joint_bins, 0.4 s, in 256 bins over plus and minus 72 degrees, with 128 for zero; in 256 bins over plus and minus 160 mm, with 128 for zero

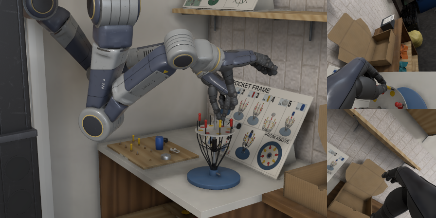R joints -74 15 135 137 45 -78 -46, 379 -359 377, 57 -10 -82, 81 -14 58, 96, tips 15 -12 123, 21 106 124, 4 106 125, -13 107 122, -28 104 102. L joints -6 47 -48 69 41 -65 -13, 506 -137 233, 1 -1 -100, -46 89 -1, 0, tips 14 -43 124, 16 -55 126, 6 -44 74, -10 -40 66, -21 -39 60. Torso joints 716. Base. Camera -487 -1110 597, 60 76 -24, 78 -62 0

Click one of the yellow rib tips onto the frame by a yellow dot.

128 128 128 128 128 128 128 255 128 128 128 128 128 128 128 128 128 128 128 128 128 128 128 128 127 128 126 128 130 127 0 129 113 121 131 142 120 128 128 125 128 128 125 129 128 125 128 128 128 128
